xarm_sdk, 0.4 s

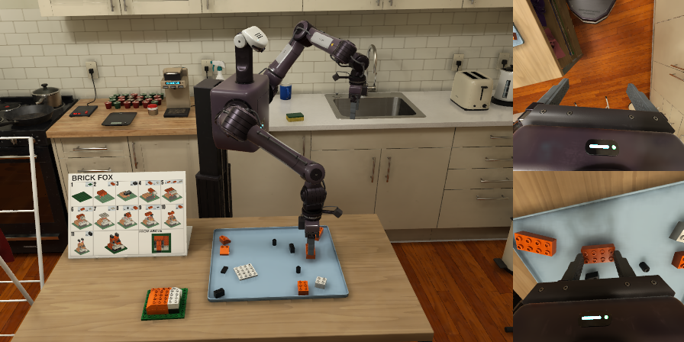R 438 -441 40, 0 0 -100, 24 -97 0, 56. L 499 117 354, 0 0 -100, 0 100 0, 110. Base. Camera 674 -1755 993, -28 85 -44, 95 30 -2
right.set_servo_cartesian([437.5, -441.5, 40.4, -179.9, 0.2, 14.1])
right.set_gripper_position(436)
left.set_servo_cartesian([498.6, 117.5, 354.3, 179.9, -0.2, 180.0])
left.set_gripper_position(850)
base.move(0.0, 0.0, 0.0)

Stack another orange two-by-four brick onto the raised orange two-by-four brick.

right.set_servo_cartesian([421.2, -459.1, 89.7, -179.9, 0.2, 14.1])
right.set_gripper_position(360)
left.set_servo_cartesian([498.3, 117.9, 354.5, 179.9, -0.1, 180.0])
base.move(-0.1, 0.0, 0.0)
